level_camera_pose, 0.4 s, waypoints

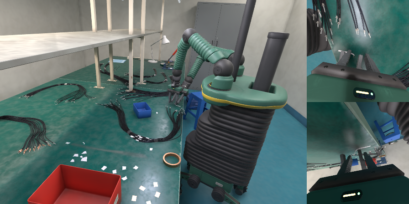R 216 580 1323, -49 50 -71, 83 0 -56, 44. L 197 593 1333, -2 100 2, -83 -3 56, 50. Base. Camera 1362, 2 41 91, 100 -6 0
R554645581451550429583500444044 L549648583498600502417497556050 B500500500

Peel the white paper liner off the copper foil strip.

L549650583
